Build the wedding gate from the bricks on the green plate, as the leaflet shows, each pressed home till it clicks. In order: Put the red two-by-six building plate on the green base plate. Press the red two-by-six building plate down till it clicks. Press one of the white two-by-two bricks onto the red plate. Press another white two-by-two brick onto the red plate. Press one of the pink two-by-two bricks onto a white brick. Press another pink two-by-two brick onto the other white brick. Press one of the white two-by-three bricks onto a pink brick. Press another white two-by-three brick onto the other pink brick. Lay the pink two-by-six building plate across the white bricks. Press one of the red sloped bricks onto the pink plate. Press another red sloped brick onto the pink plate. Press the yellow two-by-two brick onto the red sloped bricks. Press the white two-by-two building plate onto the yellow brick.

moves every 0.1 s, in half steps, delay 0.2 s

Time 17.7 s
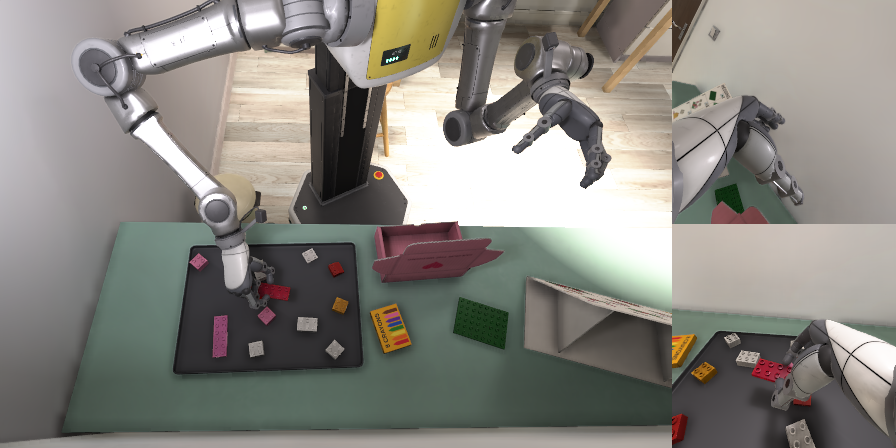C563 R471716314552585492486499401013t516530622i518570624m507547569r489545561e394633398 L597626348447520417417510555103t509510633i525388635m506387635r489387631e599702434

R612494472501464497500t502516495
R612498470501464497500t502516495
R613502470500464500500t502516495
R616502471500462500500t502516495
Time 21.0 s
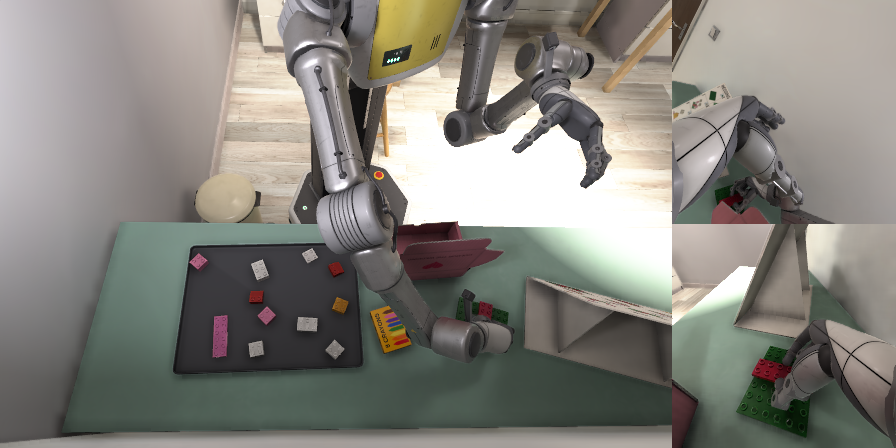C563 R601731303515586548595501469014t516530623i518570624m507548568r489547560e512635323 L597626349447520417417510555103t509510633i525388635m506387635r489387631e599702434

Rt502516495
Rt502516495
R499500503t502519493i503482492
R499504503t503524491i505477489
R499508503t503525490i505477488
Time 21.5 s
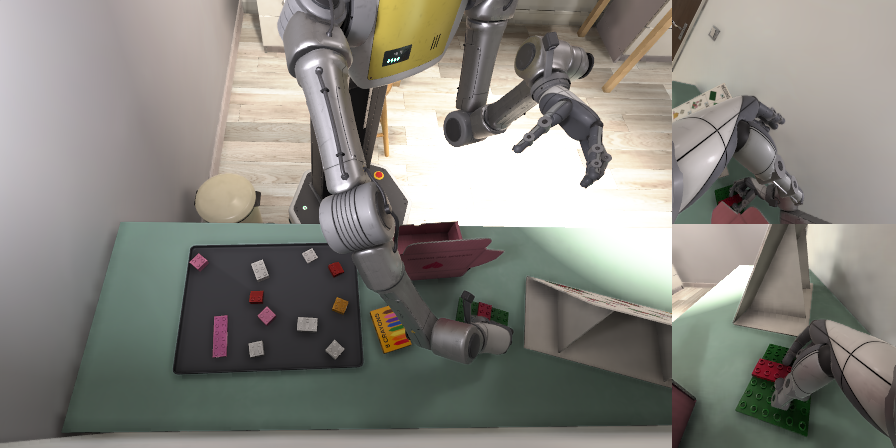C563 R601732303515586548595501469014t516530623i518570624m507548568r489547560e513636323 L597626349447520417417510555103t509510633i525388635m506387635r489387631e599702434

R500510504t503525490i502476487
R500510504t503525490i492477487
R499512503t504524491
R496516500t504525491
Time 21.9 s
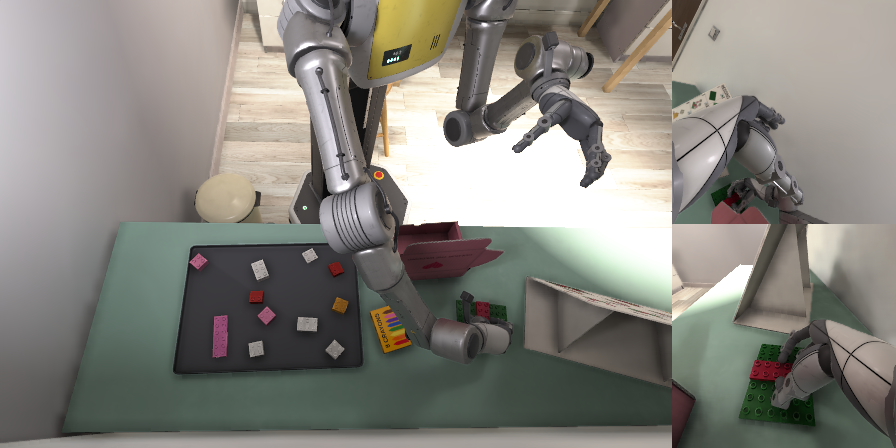C563 R601733303515586548595501469013t516531622i522571625m507548568r489547560e513637324 L597626349447520417417510555103t509510633i525388635m506387635r489387631e599702434

hold
Rt503525491
Rt502525491
Rt502525491
Rt502525491
R497506503t502525491
R497500503t502525491
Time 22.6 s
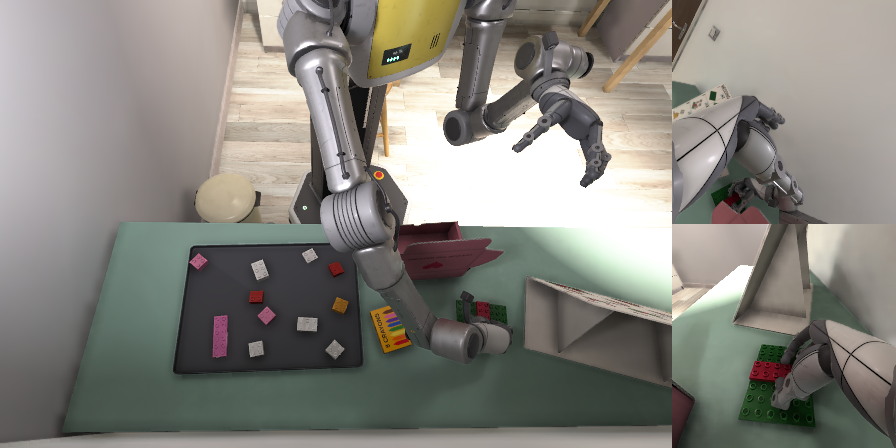C563 R601733303515586548595500469013t516530622i520571625m507548568r489547560e513638324 L597626349447520417417510555103t509510633i525388635m506387635r489387631e599702434

R497492503t502525491
R497486503t502525491
R497478503t502525491
R499474503t503525490
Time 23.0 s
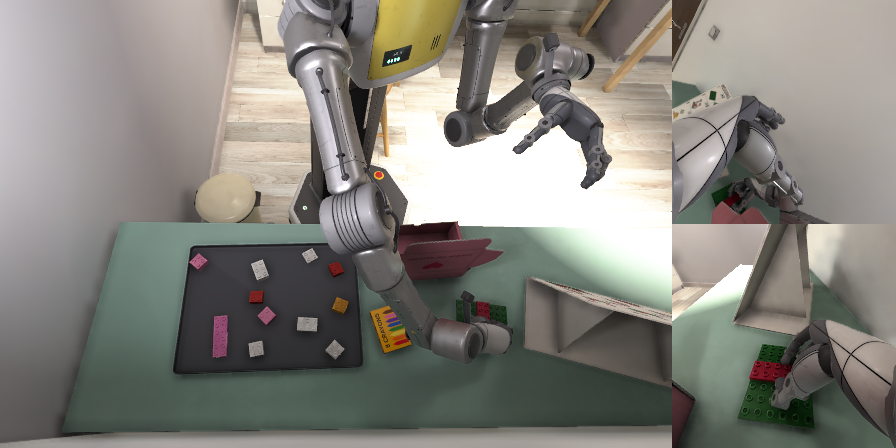C563 R601732303515586548595501469013t516531622i520570625m507548568r489547560e513636323 L598627348447520418417510555103t509510633i525388635m506387635r489387631e599702434

R499474503t503525490
R501476502t503525490
Rt503525490
Rt503525490
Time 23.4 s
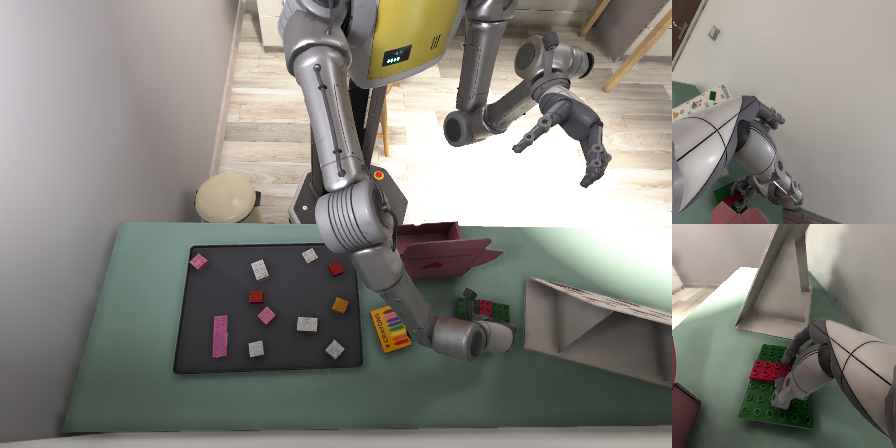C563 R601728303515587548595501469013t516531622i520570625m507548568r489547560e511632322 L597626349447520417417510555103t509510633i525388635m506387635r489387631e599702434

R499498503t503525490
Rt502525490
R499496503t502525490
R497488503500502500500t502525490
R495480502500504500500t502525490
R487466499500508500500t502525490
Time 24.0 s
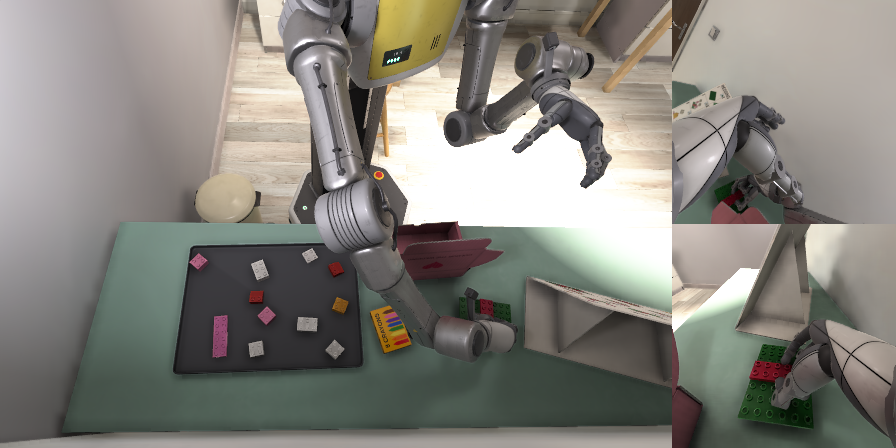C563 R601727303515586548595501469013t516531622i520570625m507548568r489547560e511631322 L597626348447520417417510555103t509510633i525388635m506387635r489387631e599702434

R474458496500512500500t502525490
R454452494498518501500t502525490
R431456493498522501500t502525490
R410460489498528501500t502525490
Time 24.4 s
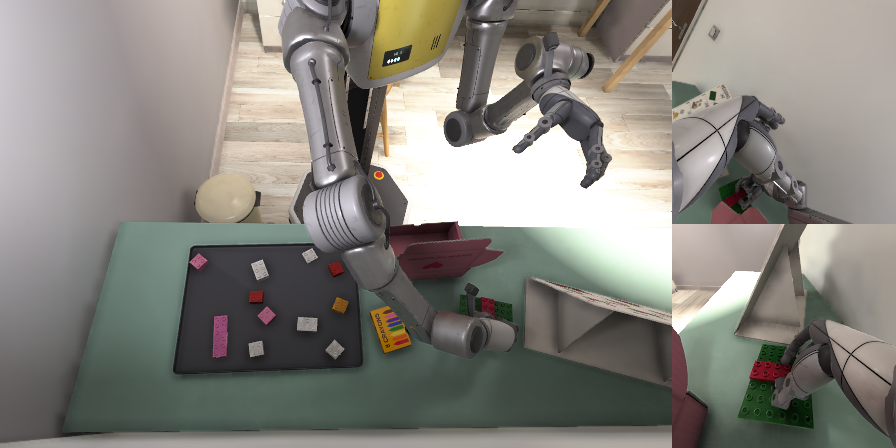C563 R599721302517586547593501464013t516531622i520570625m507548568r489547560e505625319 L598626348447520418417510555103t509510633i525388635m506387635r489387631e599702434

R396468487498532501500t502525490
R388478488499534503500t502525490
R386484489499532503500t502525490
R387492491499532503500t502525490
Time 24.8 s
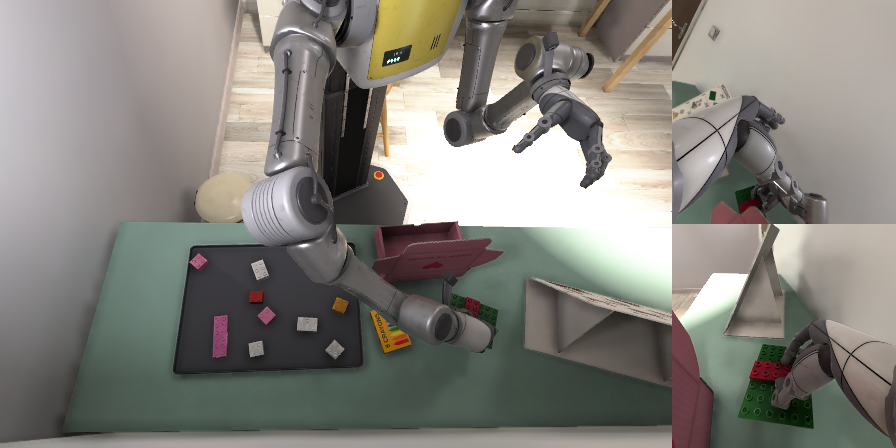C563 R582713299525587541585501447013t516531622i520570625m507548568r489547560e482618318 L597626349447520418417510555103t509510633i525388635m506387635r489387631e599702434

R387494491499532503500t502525490
R386498494499532503500t502525490
R385500496499532503500t502525490
R384504501499532503500t502525490
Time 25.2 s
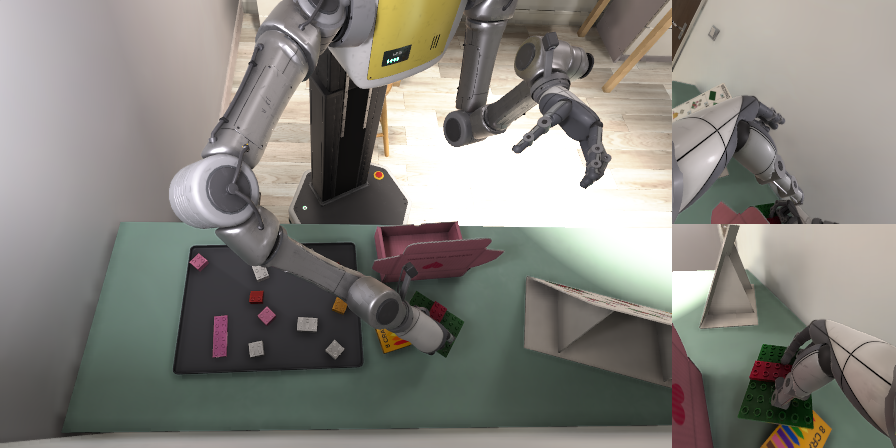C563 R559711296533588534570501428013t516531622i520570625m507548568r489547560e456619324 L597626348447520418417510555103t509510633i525388635m506387635r489387631e599702434

R385506503498532501500t502525490
R387510506498530501500t502525490
R388510508499530503500t502525490
R387512513501530502500t502525490e432504563
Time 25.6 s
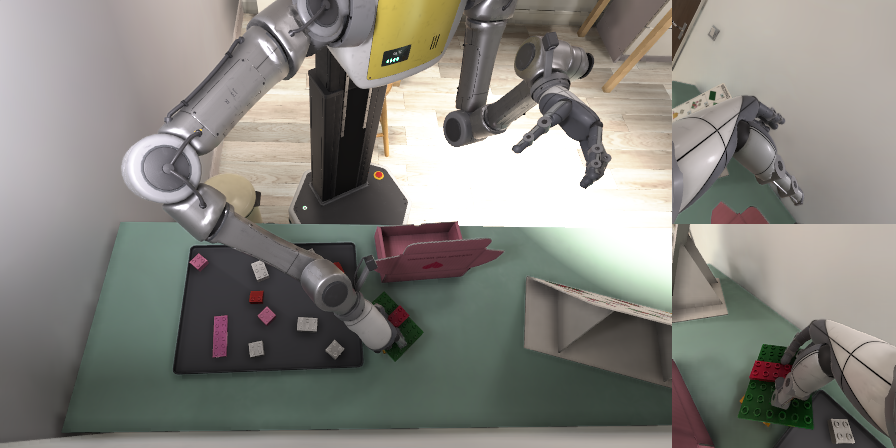C563 R535712295538589524551502414013t516531622i520570625m507548568r489547560e434622336 L597626348447520418417510555103t509510633i525388635m506387635r489387631e599702434

R389512516500530500500t502525490e433498567
R388514519500528500500t502525490
R387512521500526500500t502525490
R389512525500526500500t502525490
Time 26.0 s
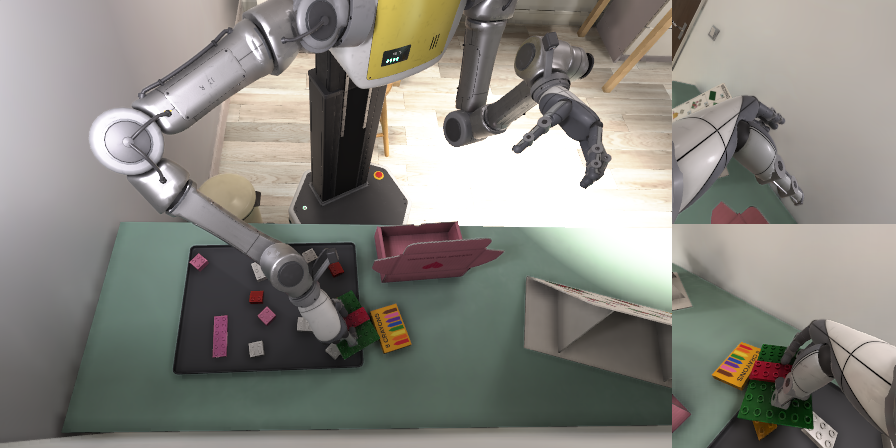C563 R512714297541590515532502405013t516531622i520570625m507548568r489547560e418623350 L597626348447520418417510555103t509510633i525388635m506387635r489387631e599702434

R388512530500526500500t502525490
R389512531500526500500t502525490
R388510534502524499500t502525490
R391508535501524497500t502525490
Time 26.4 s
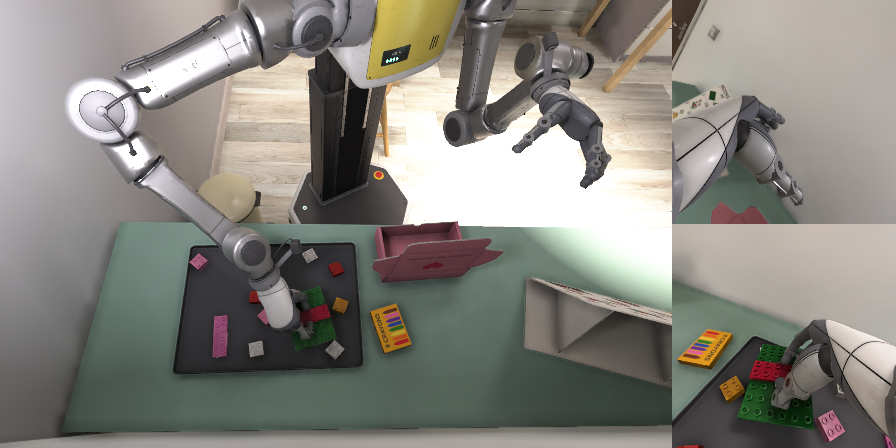C563 R489717301543590507513501401013t516531622i520570625m507548568r489547560e406622365 L597626348447520418417510555103t509510633i525388635m506387635r489387631e599702434

R391506535501522497500t502525490
R389504536499522498500t502525490
R390500538499522498500t502525490
R389498540499522498500t502525490
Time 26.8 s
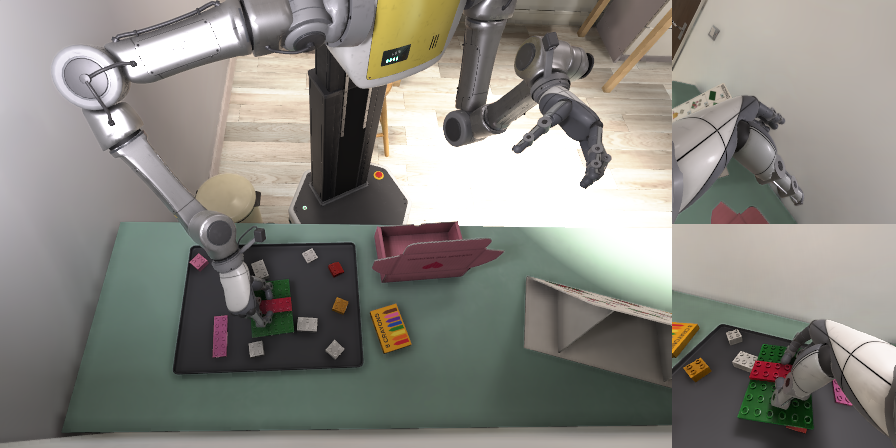C563 R466718307545589500497502400013t516531622i520570625m507548568r489547560e397621383 L597626348447520418417510555103t509510633i525388635m506387635r489387631e599702434

R389498540499522498500t502525490
R389498540499522498500t502525490
R391498540498522496500t502525490
R392498539498520496500t502525490
